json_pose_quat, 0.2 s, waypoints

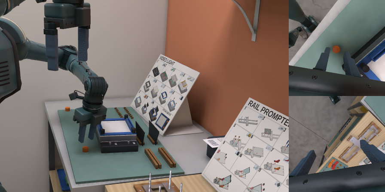R 333 -270 444, 0 0 -100, 43 90 0, 110. L 337 225 65, -16 18 -97, 74 68 1, 34. Base. Camera 431 -1147 620, 8 96 -28, 100 -7 4
{"right": {"position": [0.333, -0.270, 0.444], "rotation": [0.002, 0.218, 0.976, -0.001], "gripper": 0.110}, "left": {"position": [0.337, 0.225, 0.065], "rotation": [0.109, -0.399, -0.909, -0.051], "gripper": 0.034}, "base": [0.000, 0.000, 0.000]}

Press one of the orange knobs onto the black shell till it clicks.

{"right": {"rotation": [0.003, 0.213, 0.977, -0.004]}, "left": {"position": [0.337, 0.225, 0.045]}}
